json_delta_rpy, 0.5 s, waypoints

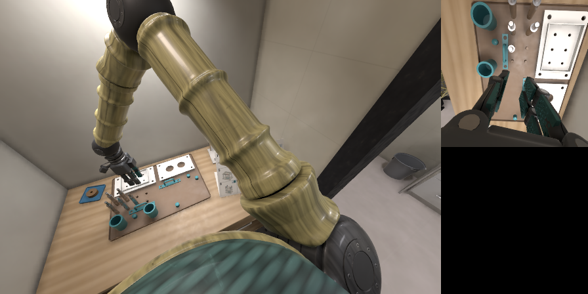R 712 50 213, -3 -8 -100, 91 -41 0, 32. Base. Head -36 43. Camera 117 -48 829, 59 -42 -68, -58 -81 0

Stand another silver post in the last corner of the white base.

{"arm": {"position": {"x": -2.3, "y": 62.0, "z": -43.5}, "rotation": {"roll": 4.4, "pitch": -1.6, "yaw": -0.4}}, "head": {"pan": 0.1, "tilt": 0.0}}
